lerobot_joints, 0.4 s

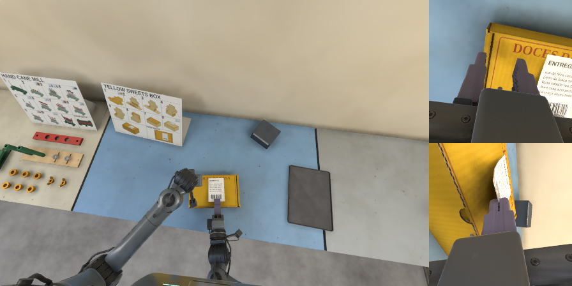R joints -19 10 -70 81 64 5 -74, 249 -3 110, 93 12 -34, 34 4 94, 0. L joints -12 14 -32 111 3 -86 39, 331 118 130, 15 2 -99, 13 -99 0, 36. Torso joints 717. Base. Camera 216 6 944, 36 4 -93, 10 -99 0
{"right_j1.pos": -19.5, "right_j2.pos": 10.1, "right_j3.pos": -70.4, "right_j4.pos": 81.1, "right_j5.pos": 64.0, "right_j6.pos": 4.5, "right_j7.pos": -74.3, "right_grip.pos": 0, "left_j1.pos": -11.8, "left_j2.pos": 14.5, "left_j3.pos": -32.1, "left_j4.pos": 110.6, "left_j5.pos": 3.4, "left_j6.pos": -86.4, "left_j7.pos": 38.7, "left_grip.pos": 38, "t1.pos": 716.9, "forward.pos": 0.0, "left.pos": 0.0, "turn_left.pos": 0.0}

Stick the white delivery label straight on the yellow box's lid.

{"right_j1.pos": -19.2, "right_j2.pos": 9.7, "right_j3.pos": -70.6, "right_j4.pos": 79.2, "right_j5.pos": 64.3, "right_j6.pos": 4.9, "right_j7.pos": -72.9, "right_grip.pos": 0, "left_j1.pos": -3.4, "left_j2.pos": 4.4, "left_j3.pos": -38.9, "left_j4.pos": 100.1, "left_j5.pos": 4.4, "left_j6.pos": -93.3, "left_j7.pos": 42.0, "left_grip.pos": 38, "t1.pos": 717.3, "forward.pos": -0.1, "left.pos": 0.0, "turn_left.pos": 0.0}
